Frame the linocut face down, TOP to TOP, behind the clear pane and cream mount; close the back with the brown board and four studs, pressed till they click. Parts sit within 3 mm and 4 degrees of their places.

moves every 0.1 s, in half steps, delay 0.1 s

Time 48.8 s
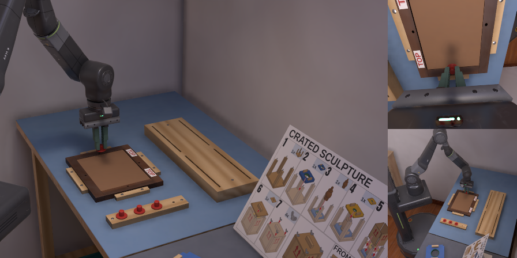C526 R435716663500600500412500453012e396578636

R492504511
R495506505
R498508502
R498510500
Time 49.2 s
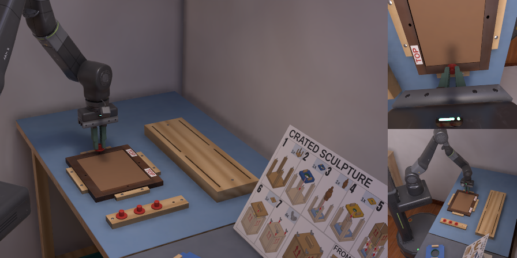C526 R434718666500600500412500453012e396579638

R500510498
R500508498
hold
hold
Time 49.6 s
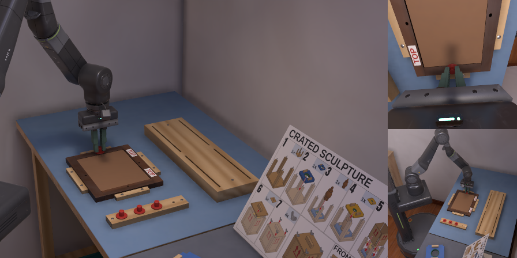C526 R434720666500600500412500453012e397581639

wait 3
R498498498
hold
hold
R498508498
R498518498
R500520498
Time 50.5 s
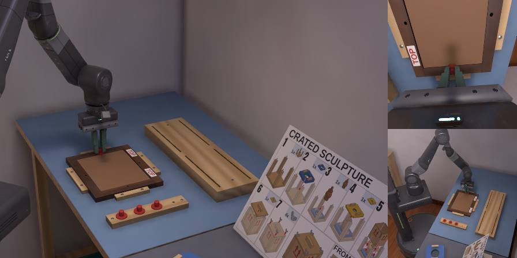C526 R434721666500600500412500453012e397581640

R500526498
R500528498
R498524498
R498514498
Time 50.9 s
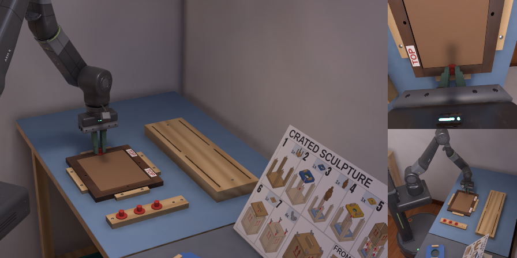C526 R434721666500600500412500453012e398582640

R498504498
R500496498
R500490498
R498490498
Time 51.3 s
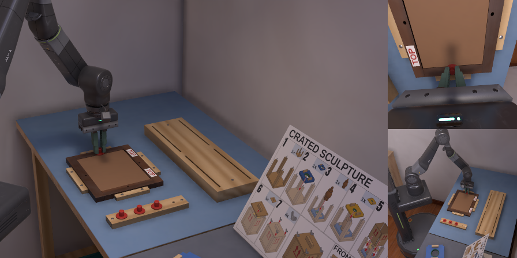C526 R434721666500600500412500453012e397582640

hold
hold
hold
R498500498
R498506498498500500516
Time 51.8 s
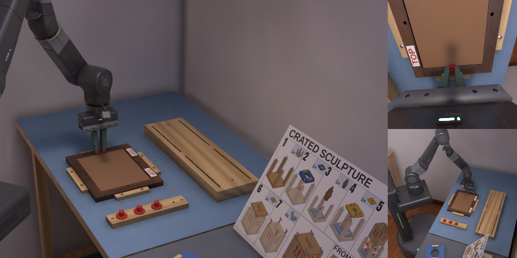C526 R434721666500600500412500453012e397581639

hold
hold
hold
hold
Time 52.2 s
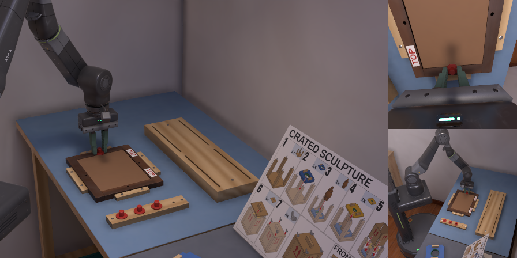C526 R434721666500600500412500453028e397582640

hold
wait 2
R500486498
R501470496
R508458483
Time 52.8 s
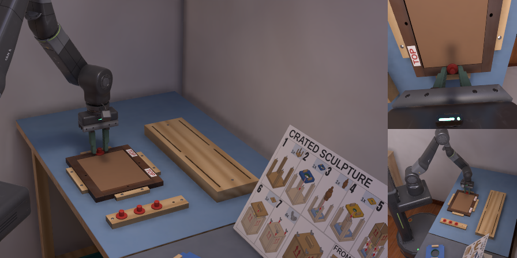C526 R434719666500600499412499453028e397581639

R520458465
R540472435
R556490410
R562498399
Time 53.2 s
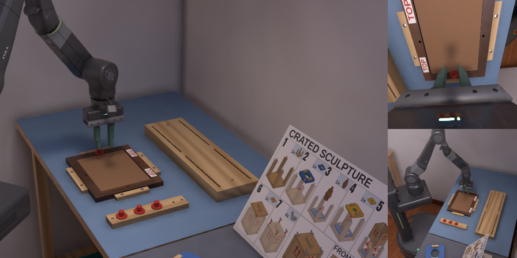C526 R441712655500600500412500453028e398576631

R563500395
R563500395500500498500
R565500395
R565500395
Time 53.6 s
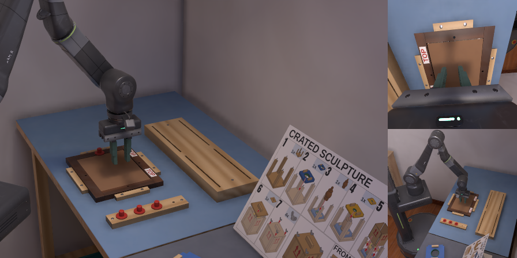C526 R455713633500600501412500453028e407575620

R563502395
R563502395
R565500397
R559502404
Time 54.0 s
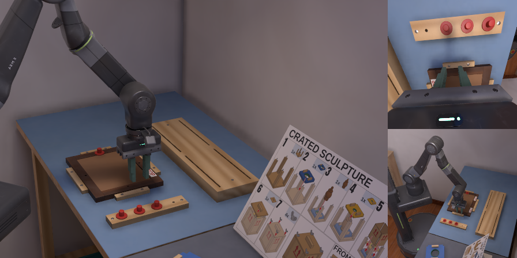C526 R469713610500600501412500453028e417577607

R551504415
R538504436
R523504460
R510502482
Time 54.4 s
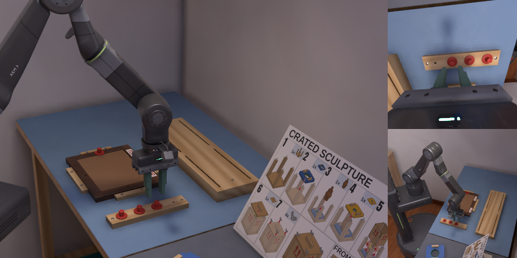C526 R480714593500600501412500453028e425580597

hold
hold
hold
hold
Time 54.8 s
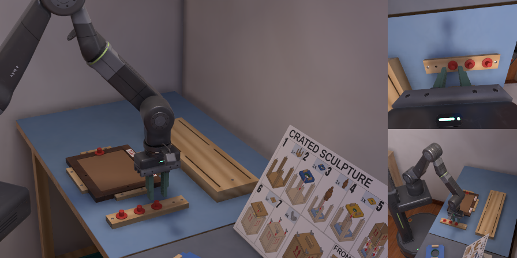C526 R481714592500600500412500453028e426580596

hold
R498498502
hold
R498500502
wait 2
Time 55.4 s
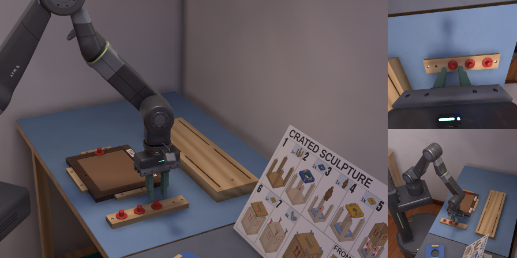C526 R480714592500600500412500453028e426580596

R498510500
R498524500
R498528500
R496524499500500500472
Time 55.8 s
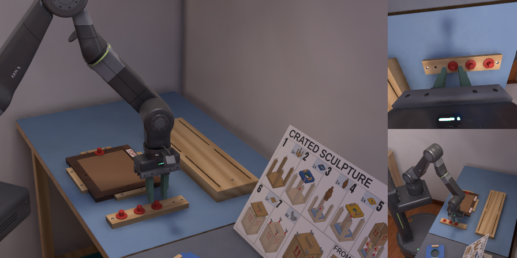C526 R480717592500600500412500453028e428582597

R498514500
R498506500
R498502502
hold
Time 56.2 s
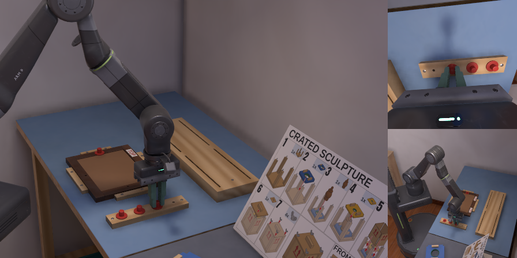C526 R480721592500600500412500453012e430584597

hold
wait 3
R498484500
R498468502
R495456515
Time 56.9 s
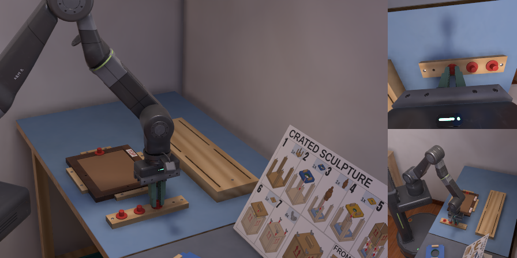C526 R480720592500600500412500453012e430583597

R490456537
R481474570
R475492599
R472500615
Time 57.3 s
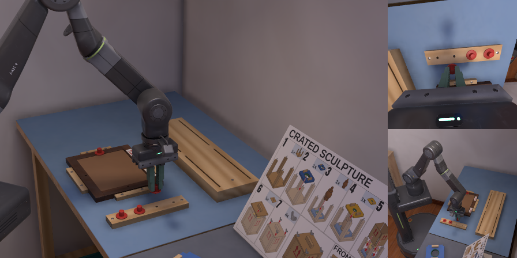C526 R478712601500600500412500453012e423579601

R471502617
R469502616
R470502614
R474508605
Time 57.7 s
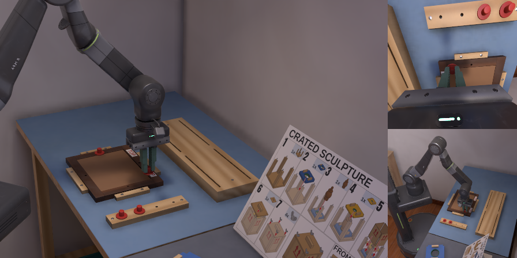C526 R472712626500600499412500453012e418579614

R477516591
R484516568
R487512540
R494504517
